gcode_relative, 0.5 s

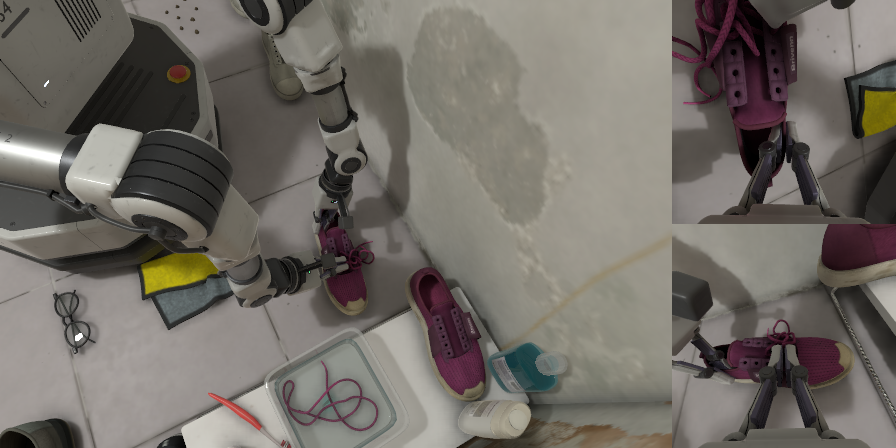R 610 -83 113, 56 56 -61, 59 -78 -18, 2. L 539 6 65, -10 -35 -93, -86 -45 26, 4. Camera 648 -360 947, -8 40 -91, 95 32 5

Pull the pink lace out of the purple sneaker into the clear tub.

T1 G91 G1 X0.5 Y-1.0 Z3.2 A0.0 B0.0 C0.0 S0.0
T2 G91 G1 X2.2 Y-2.5 Z-10.1 A1.8 B0.8 C0.2 S0.4
